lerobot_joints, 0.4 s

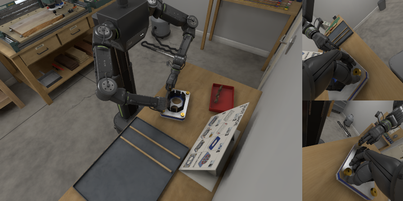R joints 62 47 -94 87 111 -54 -85, 438 -170 919, 1 -2 -100, -31 95 -2, 29, tips 13 19 104, 20 60 105, 5 60 105, -8 33 54, -18 33 50. L joints 60 37 -101 107 64 -36 -11, 370 16 917, -1 3 -100, -9 100 3, 29, tips 12 -19 105, 20 -60 105, 5 -60 105, -8 -34 55, -18 -32 50. Torso joints 883. Base. Camera 831 -752 1873, -40 48 -78, 80 59 -5
{"right_j1.pos": 61.6, "right_j2.pos": 47.4, "right_j3.pos": -94.1, "right_j4.pos": 86.7, "right_j5.pos": 111.0, "right_j6.pos": -54.0, "right_j7.pos": -84.9, "right_grip.pos": 36, "right_thumb_x.pos": 13.1, "right_thumb_y.pos": 18.6, "right_thumb_z.pos": 104.5, "right_index_x.pos": 20.3, "right_index_y.pos": 60.4, "right_index_z.pos": 105.3, "right_middle_x.pos": 5.3, "right_middle_y.pos": 60.1, "right_middle_z.pos": 105.0, "right_ring_x.pos": -7.9, "right_ring_y.pos": 33.3, "right_ring_z.pos": 54.4, "right_little_x.pos": -17.9, "right_little_y.pos": 32.8, "right_little_z.pos": 49.7, "left_j1.pos": 60.0, "left_j2.pos": 36.5, "left_j3.pos": -101.1, "left_j4.pos": 106.9, "left_j5.pos": 63.6, "left_j6.pos": -36.1, "left_j7.pos": -10.6, "left_grip.pos": 35, "left_thumb_x.pos": 12.4, "left_thumb_y.pos": -18.8, "left_thumb_z.pos": 104.7, "left_index_x.pos": 20.0, "left_index_y.pos": -59.8, "left_index_z.pos": 105.5, "left_middle_x.pos": 5.4, "left_middle_y.pos": -60.1, "left_middle_z.pos": 105.5, "left_ring_x.pos": -8.0, "left_ring_y.pos": -33.9, "left_ring_z.pos": 55.1, "left_little_x.pos": -17.9, "left_little_y.pos": -32.5, "left_little_z.pos": 49.5, "t1.pos": 883.2, "forward.pos": 0.0, "left.pos": 0.0, "turn_left.pos": 0.0}

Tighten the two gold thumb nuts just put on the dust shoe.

{"right_j1.pos": 60.8, "right_j2.pos": 40.5, "right_j3.pos": -93.6, "right_j4.pos": 76.9, "right_j5.pos": 112.7, "right_j6.pos": -65.4, "right_j7.pos": -101.9, "right_grip.pos": 34, "right_thumb_x.pos": 12.6, "right_thumb_y.pos": 20.6, "right_thumb_z.pos": 104.5, "right_index_x.pos": 20.3, "right_index_y.pos": 58.4, "right_index_z.pos": 105.3, "right_middle_x.pos": 5.3, "right_middle_y.pos": 58.2, "right_middle_z.pos": 105.0, "right_ring_x.pos": -7.9, "right_ring_y.pos": 33.8, "right_ring_z.pos": 54.8, "right_little_x.pos": -17.5, "right_little_y.pos": 33.3, "right_little_z.pos": 48.9, "left_j1.pos": 48.0, "left_j2.pos": 38.1, "left_j3.pos": -92.5, "left_j4.pos": 109.3, "left_j5.pos": 38.2, "left_j6.pos": -39.4, "left_j7.pos": 16.0, "left_grip.pos": 32, "left_thumb_x.pos": 12.4, "left_thumb_y.pos": -21.3, "left_thumb_z.pos": 104.7, "left_index_x.pos": 20.0, "left_index_y.pos": -57.4, "left_index_z.pos": 105.5, "left_middle_x.pos": 5.4, "left_middle_y.pos": -57.6, "left_middle_z.pos": 105.5, "left_ring_x.pos": -8.0, "left_ring_y.pos": -34.0, "left_ring_z.pos": 54.7, "left_little_x.pos": -17.8, "left_little_y.pos": -32.4, "left_little_z.pos": 50.3, "t1.pos": 883.8, "forward.pos": -0.1, "left.pos": 0.0, "turn_left.pos": 0.0}
